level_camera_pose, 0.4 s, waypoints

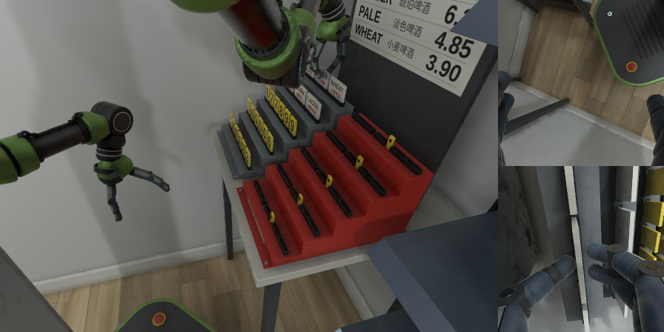R 220 309 832, -8 100 -2, -96 -8 -26, 10, tips 0 -14 145, 12 14 146, -12 14 146. L -291 577 566, 44 89 -13, -82 35 -46, 126, tips 0 75 145, 12 -74 147, -12 -74 147. Base. Camera 549, 1 62 78, 100 -1 0
R555577458492600498404492474010t500500500i500500500m500500500 L427644391544589487418535454126t500500500i500500500m500500500 B500500500

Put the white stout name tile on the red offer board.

R555578458492600498404492474004t500506498i500495499m500495499
